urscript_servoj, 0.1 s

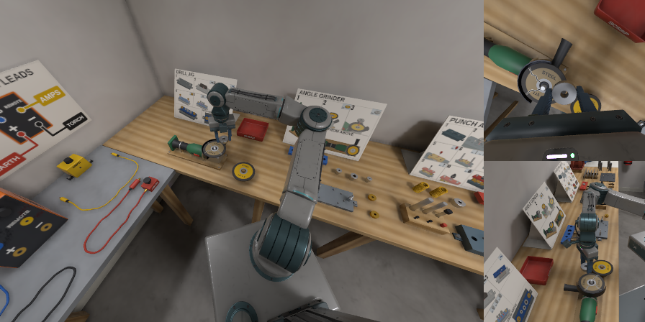R joints 43 75 97 100 -74 93 -119, 565 60 153, 0 1 -100, -4 -100 -1, 47. Torso joints 545. Camera -4 130 699, 60 -17 -79, -27 -96 0
servoj([0.7472, 1.3173, 1.6852, 1.7531, -1.2959, 1.6292, -2.0689])
rq_move(146)
set_torso([0.545])

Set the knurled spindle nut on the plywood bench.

servoj([0.8482, 1.3093, 1.6363, 1.7816, -1.3005, 1.5814, -1.6494])
rq_move(169)
set_torso([0.546])
